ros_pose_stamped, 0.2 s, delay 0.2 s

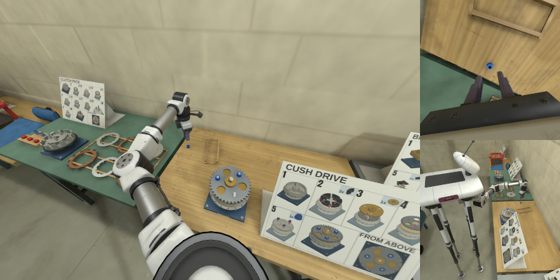R 851 143 939, -1 0 -100, -91 -41 1, 33. Base. Camera 253 1 1466, 73 1 -68, 1 -100 0
pose: {position: {x: 0.8513, y: 0.1425, z: 0.9390}, orientation: {x: 0.839, y: -0.545, z: -0.003, w: 0.003}}
gripper: {position: 0.0330}
base: {forward: 0.0000, left: 0.0000, turn_left: 0.000}

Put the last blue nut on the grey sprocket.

pose: {position: {x: 0.8512, y: 0.1426, z: 0.9262}, orientation: {x: 0.838, y: -0.546, z: -0.002, w: 0.001}}
